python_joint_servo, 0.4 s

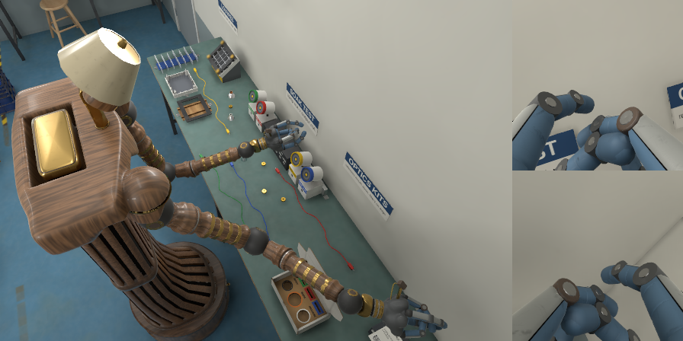R joints 12 42 54 80 27 -32 40, 780 -892 441, 76 -65 -2, -64 -75 -13, 0, tips 0 18 152, 19 0 179, 0 -23 112, -19 0 179. L joints 7 5 -21 102 -91 -1 -147, 825 72 402, 93 -23 28, -34 -81 48, 0, tips 0 -18 151, 20 0 179, 0 24 111, -20 0 179. Torso joints 529. Base. Camera 144 -924 1688, 24 54 -80, 91 -42 -2
right.servo_j([0.209, 0.735, 0.940, 1.405, 0.474, -0.550, 0.692])
right.gripper.move(0.000)
right.move_thumb(0.000, 0.018, 0.152)
right.move_index(0.019, 0.000, 0.179)
right.move_middle(0.000, -0.023, 0.112)
right.move_ring(-0.019, 0.000, 0.179)
left.servo_j([0.122, 0.095, -0.362, 1.774, -1.586, -0.011, -2.569])
left.gripper.move(0.000)
left.move_thumb(0.000, -0.018, 0.151)
left.move_index(0.020, 0.000, 0.179)
left.move_middle(0.000, 0.024, 0.111)
left.move_ring(-0.020, 0.000, 0.179)
torso.move(0.529)
base.move(0.000, 0.000, 0.000)

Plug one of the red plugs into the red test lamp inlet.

right.servo_j([0.301, 0.714, 0.833, 1.412, 0.511, -0.690, 0.566])
right.move_thumb(0.000, 0.024, 0.144)
right.move_middle(0.000, -0.026, 0.113)
left.servo_j([0.070, 0.094, -0.344, 1.780, -1.426, -0.138, -2.686])
left.move_thumb(0.000, -0.024, 0.143)
left.move_index(0.019, 0.000, 0.179)
left.move_middle(0.000, 0.026, 0.113)
